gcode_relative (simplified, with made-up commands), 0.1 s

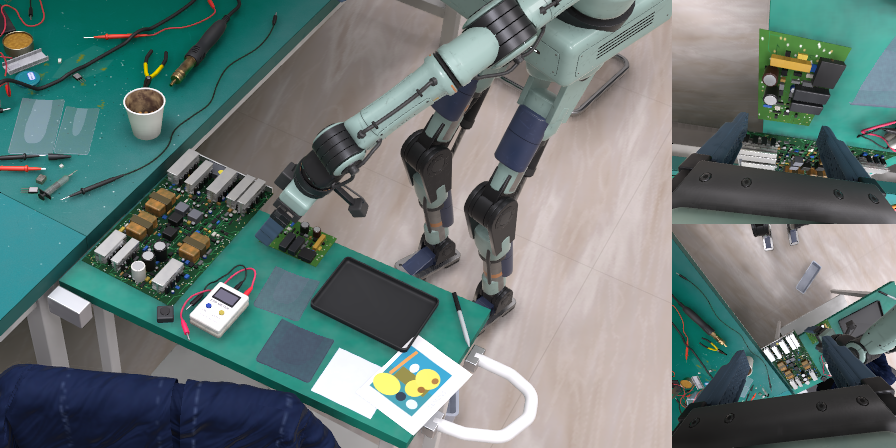R 427 -49 397, 0 0 -100, 0 100 0, 94. L 582 54 35, 18 -39 -90, 93 38 3, 89. Camera 1401 1055 1402, -47 -50 -73, -77 64 6

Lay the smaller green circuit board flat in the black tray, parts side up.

T2 G91 G1 X-0.2 Y0.0 Z-5.0 A-0.1 B-0.1 C-0.3 S88.8
